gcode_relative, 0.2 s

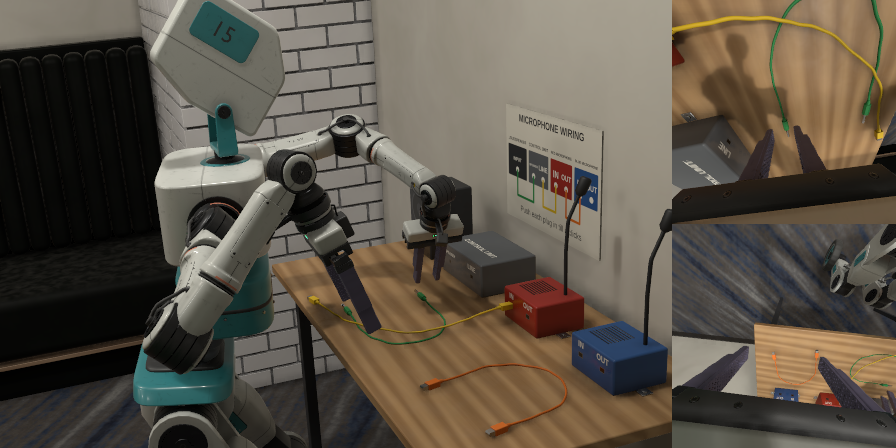R 276 -440 1052, 34 6 -94, -17 99 0, 128. L 503 147 857, -5 42 -91, -99 -12 0, 37. Base. Camera 148 -1707 1609, 8 95 -31, 99 -10 -7

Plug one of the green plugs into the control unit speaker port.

T2 G91 G1 X-3.2 Y8.7 Z-14.7 A-0.1 B0.0 C2.0 S36.6
